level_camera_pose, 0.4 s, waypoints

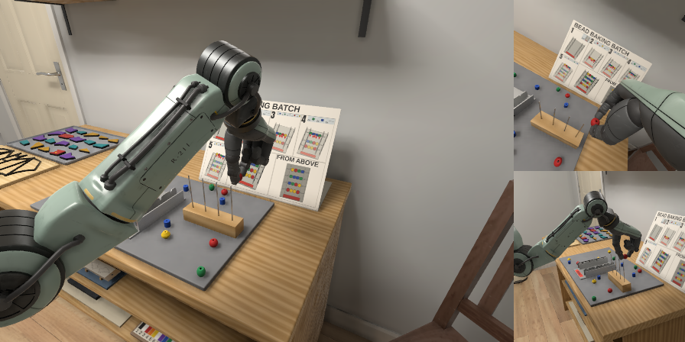R -35 267 524, -16 98 9, 45 -1 89, 5, tips 19 38 149, 21 72 150, 8 53 80, -14 50 70. Base. Camera 1208, 0 45 89, 100 -1 0
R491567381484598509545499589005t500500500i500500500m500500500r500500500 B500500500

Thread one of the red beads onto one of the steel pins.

R492569380485598509546499589000t501505499i500497499m500500499
